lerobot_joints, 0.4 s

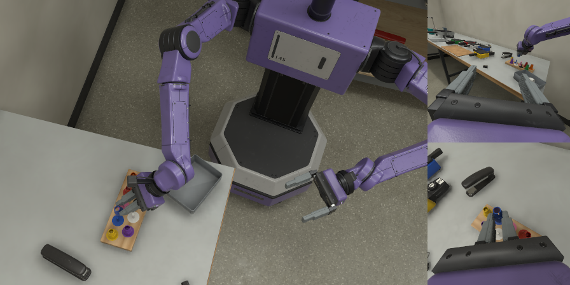R joints 118 17 35 65 -74 -73 -67, 725 -315 111, 48 -55 -69, -71 -70 7, 18. L joints 106 71 60 124 113 -14 -22, 550 125 176, 68 -73 -7, -73 -68 -5, 94. Torso joints 646. Camera 1102 -16 1530, -42 -9 -90, -35 93 7
{"right_j1.pos": 117.5, "right_j2.pos": 16.6, "right_j3.pos": 34.8, "right_j4.pos": 65.2, "right_j5.pos": -74.0, "right_j6.pos": -73.2, "right_j7.pos": -67.5, "right_grip.pos": 19, "left_j1.pos": 105.9, "left_j2.pos": 71.4, "left_j3.pos": 60.3, "left_j4.pos": 124.0, "left_j5.pos": 112.7, "left_j6.pos": -13.7, "left_j7.pos": -21.9, "left_grip.pos": 100, "t1.pos": 645.9}

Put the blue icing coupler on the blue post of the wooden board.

{"right_j1.pos": 115.0, "right_j2.pos": 13.5, "right_j3.pos": 31.1, "right_j4.pos": 63.5, "right_j5.pos": -78.6, "right_j6.pos": -71.3, "right_j7.pos": -56.6, "right_grip.pos": 13, "left_j1.pos": 105.8, "left_j2.pos": 71.4, "left_j3.pos": 60.3, "left_j4.pos": 124.0, "left_j5.pos": 112.7, "left_j6.pos": -13.7, "left_j7.pos": -21.9, "left_grip.pos": 100, "t1.pos": 646.0}
